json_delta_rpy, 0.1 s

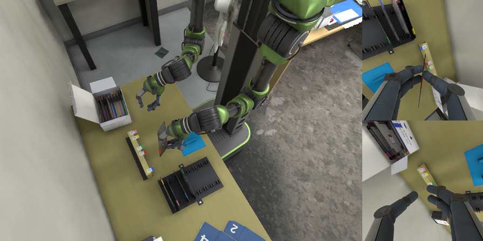R 503 -7 1045, 51 6 -85, -74 54 -40, 17, tips 0 -18 145, 12 17 147, -12 17 147. L 519 200 1043, 42 -13 -90, 75 -51 42, 0, tips 0 7 144, 12 -6 146, -12 -7 146. Base. Camera 673 537 1963, -25 -38 -89, -84 55 0

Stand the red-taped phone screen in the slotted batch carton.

{"right": {"position": {"x": -5.3, "y": 16.7, "z": 3.2}, "rotation": {"roll": 0.2, "pitch": -2.9, "yaw": -1.8}}, "left": {"position": {"x": 3.0, "y": -18.5, "z": 4.4}, "rotation": {"roll": 0.9, "pitch": -2.9, "yaw": -1.8}}}
